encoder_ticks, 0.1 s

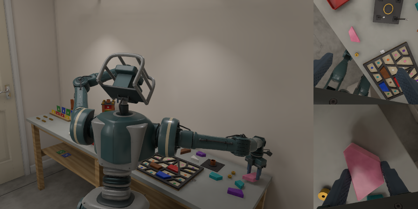R joints 65 81 -80 58 -86 76 27, 369 -668 33, -1 0 -100, -77 -64 1, 52. L joints 124 29 -97 78 -62 105 -108, 477 148 374, 0 0 -100, 35 -94 0, 110. Torso joints 373. Base. Camera -940 -361 764, 94 21 -26, 22 -97 4
2788,2972,1138,2713,1073,2913,2352,52,3459,2378,943,2939,1340,3244,818,110,373,0,0,2048

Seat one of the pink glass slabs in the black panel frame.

2815,3010,1159,2845,1043,2954,2314,43,3459,2379,943,2940,1340,3244,818,110,373,0,0,2048
